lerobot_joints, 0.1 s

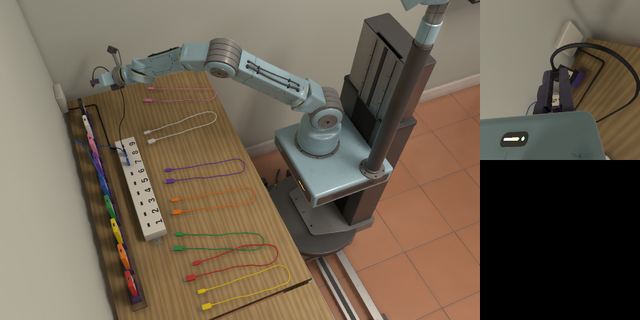R joints 17 51 -25 78 -29 -22 -91, 743 -401 181, 81 -46 -37, -59 -61 -52, 11. Torso joints 456. Base. Camera 727 872 1303, -23 -55 -80, -93 38 0
{"j1.pos": 16.6, "j2.pos": 50.6, "j3.pos": -25.5, "j4.pos": 77.5, "j5.pos": -28.8, "j6.pos": -21.6, "j7.pos": -90.5, "grip.pos": 15, "t1.pos": 456.2, "forward.pos": 0.0, "left.pos": 0.0, "turn_left.pos": 0.0}

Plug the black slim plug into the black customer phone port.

{"j1.pos": 18.5, "j2.pos": 52.6, "j3.pos": -25.6, "j4.pos": 75.0, "j5.pos": -35.0, "j6.pos": -31.8, "j7.pos": -99.2, "grip.pos": 0, "t1.pos": 455.3, "forward.pos": 0.0, "left.pos": 0.1, "turn_left.pos": 0.0}
